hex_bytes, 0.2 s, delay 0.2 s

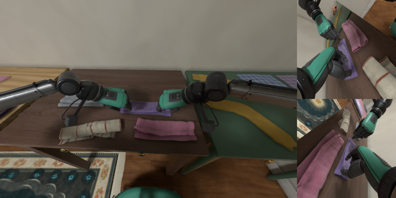R 73 354 267, 3 94 34, -99 -1 10, 19, tips 15 23 125, 15 71 125, 6 44 74, -10 40 66, -21 39 59. L -117 354 277, 2 94 34, -100 1 2, 19, tips 15 -23 124, 15 -71 126, 6 -43 74, -10 -40 66, -21 -39 59. Base. Head 3 32. Camera 1192, -1 72 69, 100 1 0

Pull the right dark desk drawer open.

7FA7FD7C68098797FDCD68008008008008008008008008008008008008008008007F98037C68038787FFCDA800800800800800800800800800800800800800800800800800800800800
